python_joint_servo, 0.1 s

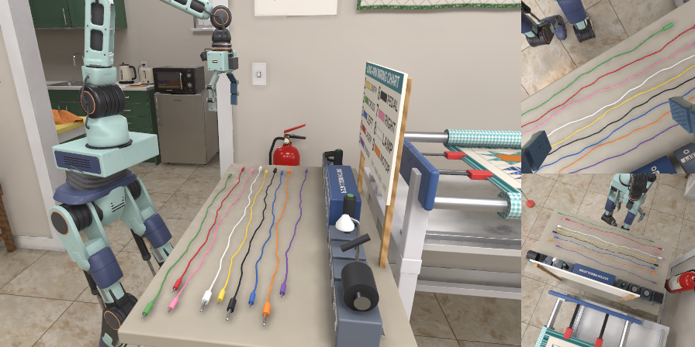R joints 9 5 40 110 -4 66 32, 377 187 346, 0 0 -100, 0 100 0, 138. Torso joints 405. Base. Camera 955 -850 548, -37 86 -35, 92 39 0
arm.servo_j([0.156, 0.090, 0.689, 1.914, -0.062, 1.160, 0.557])
arm.gripper.move(0.138)
torso.move(0.405)
base.move(0.000, 0.000, 0.000)

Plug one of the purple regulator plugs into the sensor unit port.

arm.servo_j([0.154, 0.085, 0.691, 1.917, -0.062, 1.159, 0.560])
base.move(0.030, -0.011, 0.000)
